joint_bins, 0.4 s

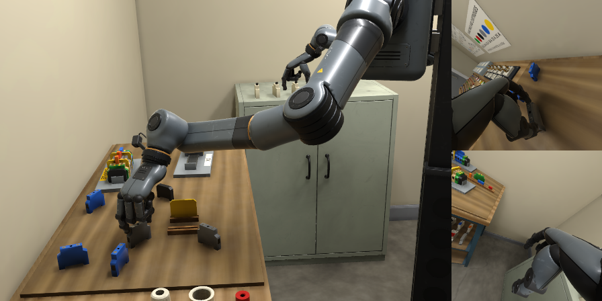R joints -28 48 21 124 51 -63 5, 418 -481 171, 0 -1 -100, 100 0 0, 47, tips 16 3 123, 27 89 125, 6 44 75, -13 40 67. L joints 12 54 -29 88 18 -85 107, 522 507 61, 1 0 -100, -14 -99 0, 26, tips 17 -16 123, 26 -73 125, 6 -44 75, -13 -40 66. Torso joints 805. Base. Camera -36 1286 546, 38 -87 -33, -92 -38 -5

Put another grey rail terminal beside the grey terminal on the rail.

128 128 128 128 128 128 128 124 128 128 128 128 128 128 128 128 128 128 128 128 128 128 128 128 128 128 128 24 129 114 125 127 142 123 128 128 126 128 128 126 128 128 128 128
